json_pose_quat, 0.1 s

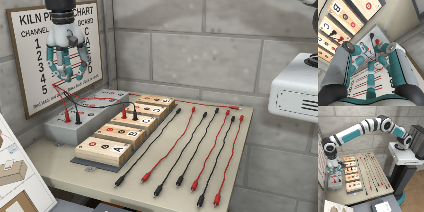R 712 272 220, 2 -7 -100, 100 9 2, 34, tips 0 -25 146, 24 -8 147, 15 20 146, -15 20 146, -24 -8 147. Base. Camera 34 858 468, 50 -78 -38, -84 -54 0
{"arm": {"position": [0.712, 0.272, 0.220], "rotation": [0.031, 0.674, 0.738, -0.018], "gripper": 0.034, "thumb": [0.000, -0.025, 0.146], "index": [0.024, -0.008, 0.147], "middle": [0.015, 0.020, 0.146], "ring": [-0.015, 0.020, 0.146], "little": [-0.024, -0.008, 0.147]}, "base": [0.000, 0.000, 0.000]}

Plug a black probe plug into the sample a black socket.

{"arm": {"position": [0.696, 0.278, 0.266], "rotation": [0.003, 0.681, 0.733, -0.007], "gripper": 0.035, "middle": [0.015, 0.021, 0.146], "ring": [-0.015, 0.020, 0.147], "little": [-0.025, -0.007, 0.146]}}
